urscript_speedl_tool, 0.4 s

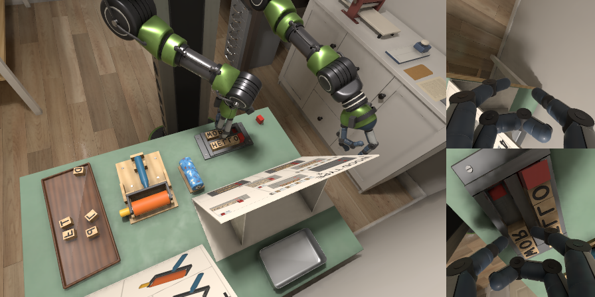R 63 679 496, -18 97 -16, 8 -15 -99, 9, tips 0 -26 146, 12 22 147, -12 -22 98. L 461 574 374, 28 87 -40, 61 -48 -63, 8, tips 0 24 146, 12 -23 147, -12 21 97. Base. Camera 719, 10 85 52, 99 -12 0

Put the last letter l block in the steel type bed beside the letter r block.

speedl(in_tool([-0.005, 0.004, -0.018, -0.02, 0.01, 0.00]), a=5) # right
rq_move(240) # right
set_thumb([0.000, 0.000, 0.000]) # right
set_index([0.000, 0.000, 0.000]) # right
set_middle([0.000, 0.000, 0.000]) # right
speedl(in_tool([0.000, 0.000, 0.000, 0.00, 0.00, 0.00]), a=5) # left
rq_move(239) # left
set_thumb([0.000, 0.000, 0.000]) # left
set_index([0.000, 0.000, 0.000]) # left
set_middle([0.000, 0.000, 0.000]) # left
set_base([0.000, 0.000, 0.000])
